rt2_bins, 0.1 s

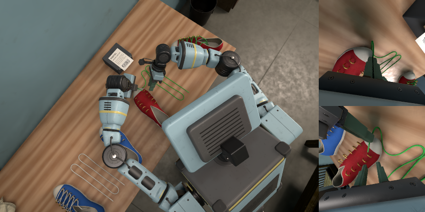R 584 4 70, -21 56 -80, 77 -41 -49, 26. L 630 73 70, -6 -31 -95, 59 -78 22, 1. Base. Camera 321 182 1175, 14 -13 -98, -64 -77 1

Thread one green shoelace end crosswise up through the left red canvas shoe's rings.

0 128 128 128 128 128 128 194 128 128 128 132 125 133 254 128 128 128
